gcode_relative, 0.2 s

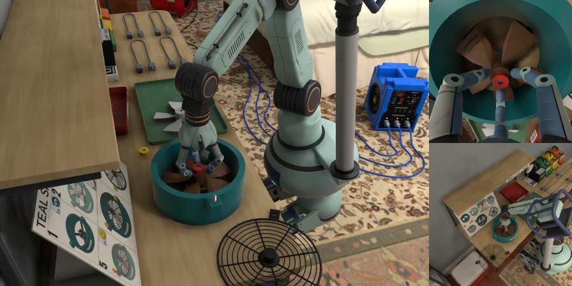R 358 232 89, 0 0 -100, 83 -56 0, 43, tips 0 -29 146, 25 15 146, -25 15 146. Base. Camera 529 974 772, -22 -75 -62, -96 27 1

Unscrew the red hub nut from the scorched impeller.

G91 G1 X0.4 Y-0.4 Z-0.2 A-0.1 B0.0 C-25.2 S43.0
